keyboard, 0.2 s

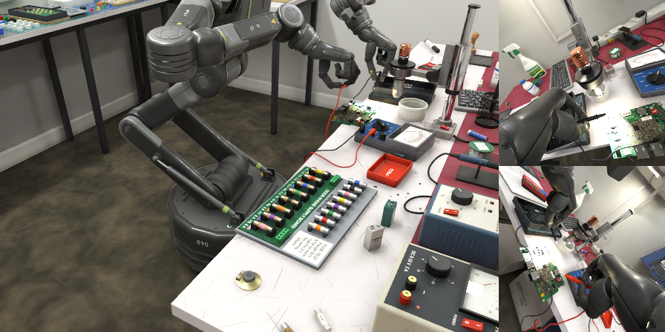R 236 417 1037, 26 94 -21, 96 -26 0, 0, tips 18 40 106, 18 57 108, 6 45 63, -10 43 56, -22 42 50. L 363 432 1174, 1 98 -19, -93 8 35, 0, tips 16 -37 124, 17 -55 126, 6 -45 63, -10 -43 55, -22 -42 51. Base. Camera 516, 0 53 85, 100 1 0

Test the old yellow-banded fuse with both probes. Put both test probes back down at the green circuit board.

L> d8 f20 s9 k2 q2 l1
